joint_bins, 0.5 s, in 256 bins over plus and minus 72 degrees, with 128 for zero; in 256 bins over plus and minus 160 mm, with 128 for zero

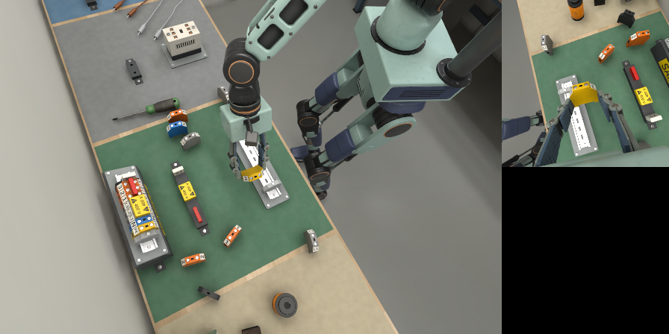R joints -34 41 -10 102 43 42 65, 449 314 120, -10 34 -94, 95 31 1, 55. Torso joints 413. Base. Camera 533 599 803, -12 -38 -92, -99 9 9

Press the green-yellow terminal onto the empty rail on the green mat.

162 137 148 138 155 140 79 79 128 128 128 128
